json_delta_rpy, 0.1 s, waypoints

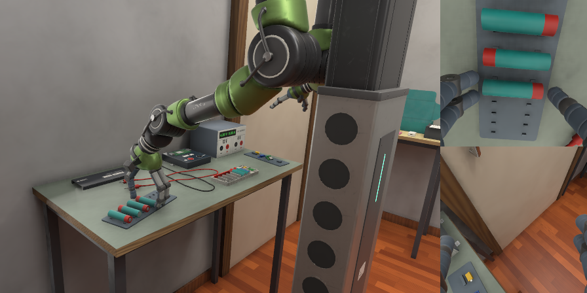R 339 -533 218, 58 -49 -65, -65 -76 0, 126, tips 0 -75 146, 12 74 147, -12 74 147. L 336 238 25, 0 0 -100, 97 23 0, 74, tips 0 46 145, 12 -45 147, -12 -44 147. Base. Camera -324 736 404, 61 -75 -27, -76 -64 5

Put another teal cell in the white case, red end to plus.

{"right": {"position": {"x": 0.1, "y": 0.2, "z": 0.0}, "index": {"index_x": 0.0, "index_y": -0.1, "index_z": 0.0}, "middle": {"middle_x": 0.0, "middle_y": -0.1, "middle_z": 0.0}}, "left": {"position": {"x": 0.2, "y": 0.2, "z": 0.2}, "grip": 0.55, "thumb": {"thumb_x": 0.0, "thumb_y": -4.0, "thumb_z": 0.0}, "index": {"index_x": 0.0, "index_y": 4.0, "index_z": 0.0}, "middle": {"middle_x": 0.0, "middle_y": 4.0, "middle_z": 0.0}}, "base": {"forward": -0.1, "left": -0.1, "turn_left": 0.0}}
